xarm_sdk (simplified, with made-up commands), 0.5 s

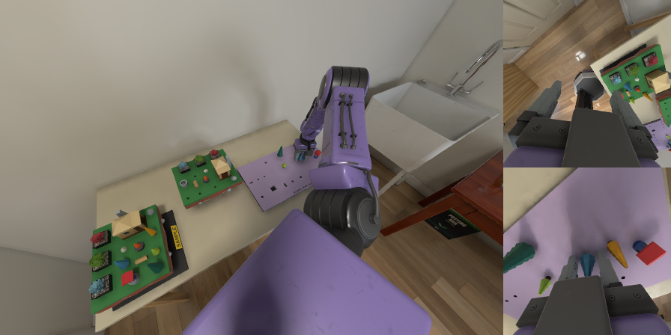R 326 -649 35, 0 0 -100, -62 -79 0, 40. L 400 390 342, 0 0 -100, 50 -87 0, 94. Base. Head -45 53. Camera 102 -53 718, 42 -43 -80, -71 -70 0
right.set_servo_cartesian([326.0, -649.1, 34.6, -179.9, 0.0, -38.2])
right.set_gripper_position(360)
left.set_servo_cartesian([400.3, 389.6, 341.5, -179.9, -0.1, 29.8])
left.set_gripper_position(850)
base.move(0.0, 0.0, 0.0)
head.move(-45.4, 53.0)

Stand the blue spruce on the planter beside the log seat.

right.set_servo_cartesian([326.2, -649.3, 42.3, -179.9, 0.0, -38.2])
right.set_gripper_position(0)
left.set_servo_cartesian([400.2, 389.6, 341.5, -179.9, -0.1, 29.8])
